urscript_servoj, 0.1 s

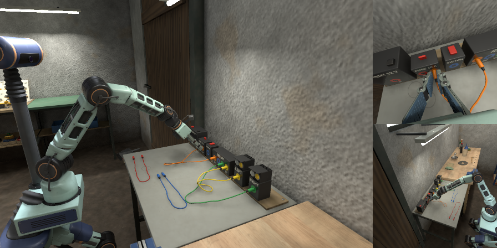R joints 22 31 40 98 -58 26 51, 706 73 64, 65 2 -76, 4 -100 0, 13. Torso joints 206. Base. Camera 250 -970 559, 33 89 -30, 93 -36 -3
servoj([0.3838, 0.5382, 0.6930, 1.7054, -1.0184, 0.4499, 0.8893])
rq_move(231)
set_torso([0.206])
set_base([0.000, 0.000, 0.0000])

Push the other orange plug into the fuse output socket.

servoj([0.3834, 0.5365, 0.6927, 1.7071, -1.0185, 0.4492, 0.8904])
rq_move(204)
